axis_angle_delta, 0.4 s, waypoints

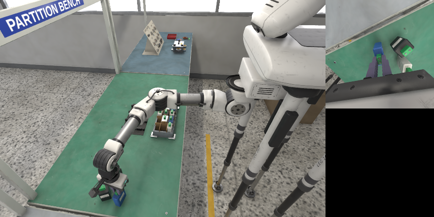R 727 371 92, 0 0 -100, 98 -18 0, 12. Base. Camera 459 695 852, 14 -75 -64, -99 -16 -2

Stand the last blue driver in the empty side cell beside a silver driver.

position: -0.2 -1.1 8.8; gripper: 0.0
